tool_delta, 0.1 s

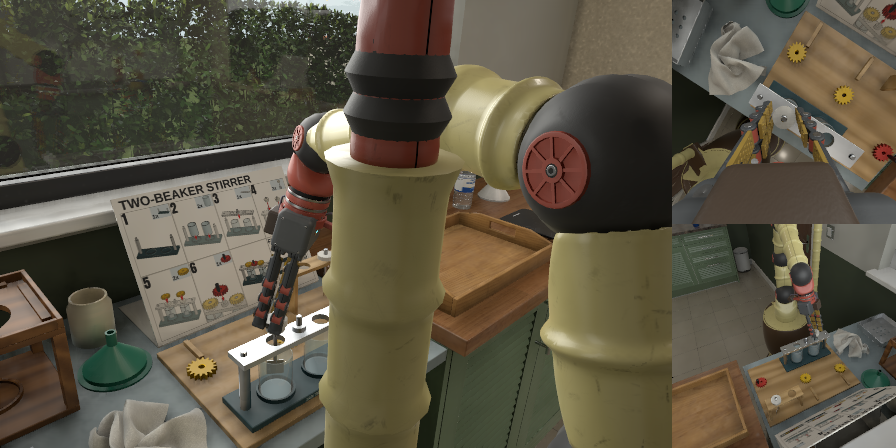R -80 422 667, -25 97 -2, 21 7 98, 36. Base. Camera 601, 1 38 93, 100 -4 0

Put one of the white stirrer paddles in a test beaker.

R496502512503500501490 B500500500
